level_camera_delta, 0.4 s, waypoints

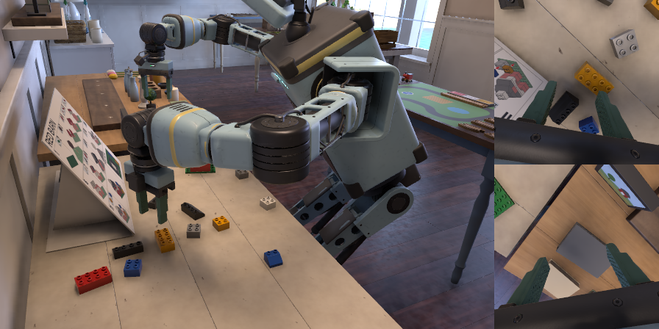R -312 382 1340, -1 100 -1, -98 0 19, 77. L -203 486 731, 0 100 1, 80 1 -60, 54. Base. Camera 561, 1 44 90, 100 -3 0

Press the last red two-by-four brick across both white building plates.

R500500500 L415512365498534501500
